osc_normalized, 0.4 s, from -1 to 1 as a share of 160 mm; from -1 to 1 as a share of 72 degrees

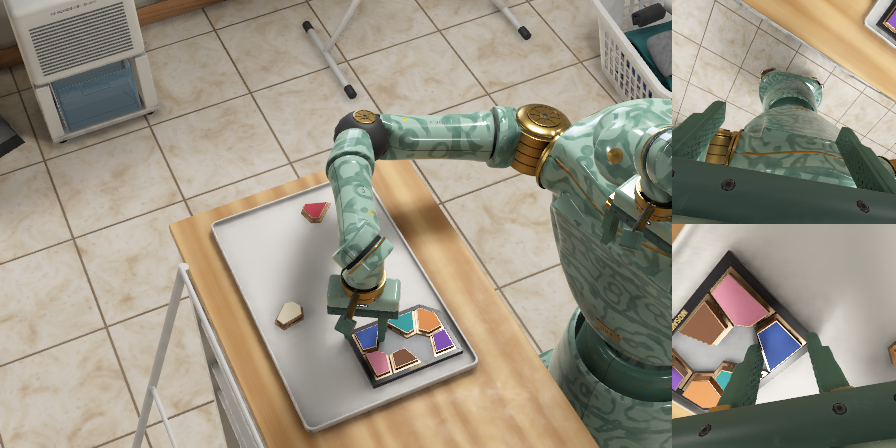R 579 -193 31, 1 0 -100, 68 -73 0, 44. L 330 114 300, 0 0 -100, 0 -100 0, 110. Camera 1222 577 1530, -39 -50 -77, -76 65 -4

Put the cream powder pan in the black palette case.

[0.075, -0.158, 0.114, 0.004, 0.006, -0.149, 0.13, 0.000, 0.000, 0.000, 0.000, 0.000, 0.000, -1.00]
